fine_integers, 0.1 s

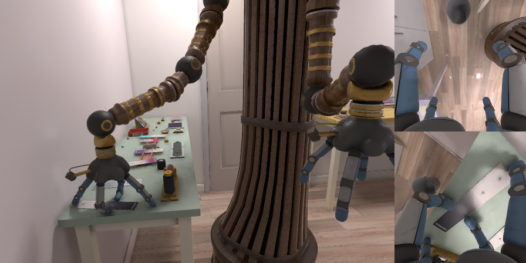R 780 -153 2, 0 0 -100, -81 -59 0, 39, tips 0 -31 164, 137 -1 165, 0 27 164, -137 0 165. L 492 467 146, 0 0 -100, 0 -100 0, 195, tips 0 110 179, 110 0 179, 0 -110 179, -110 0 179. Base. Camera 1095 537 445, -70 -65 -27, -67 74 -4
77994,-15297,150,-27942,14279,-25,3875,0,-3118,16382,13671,-65,16498,4,2717,16350,-13689,-32,16474,49208,46675,14608,31401,-6,-31,19540,0,10975,17884,10975,-1,17884,5,-10977,17882,-10975,4,17883,0,0,0

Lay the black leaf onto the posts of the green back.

77956,-15206,820,-27965,14272,9,2375,0,-2903,16267,13561,-68,16579,4,2334,16149,-13618,-2,16526,49215,46654,14622,31411,-6,-45,19540,0,10975,17884,10975,-1,17883,4,-10977,17882,-10975,4,17883,2,3,4
